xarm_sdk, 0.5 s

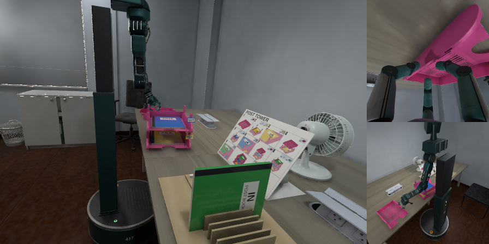R 281 360 836, 44 32 -84, -16 95 28, 40, tips 0 -29 153, 24 14 153, -24 14 152. Base. Camera -60 -1240 1211, 34 90 -27, 94 -33 7
arm.set_servo_cartesian([281.2, 359.8, 835.8, 161.3, 28.1, -179.6])
arm.set_gripper_position(230)
arm.move_thumb(0.0, -28.5, 152.5)
arm.move_index(24.4, 14.1, 152.7)
arm.move_middle(-24.5, 14.1, 152.4)
base.move(0.0, 0.0, 0.0)

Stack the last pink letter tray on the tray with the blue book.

arm.set_servo_cartesian([302.5, 373.2, 797.7, 161.3, 28.1, -179.7])
arm.set_gripper_position(105)
arm.move_thumb(0.0, -16.4, 149.2)
arm.move_index(11.2, 6.1, 147.8)
arm.move_middle(-11.7, 6.4, 147.8)
base.move(0.2, 0.0, 0.0)
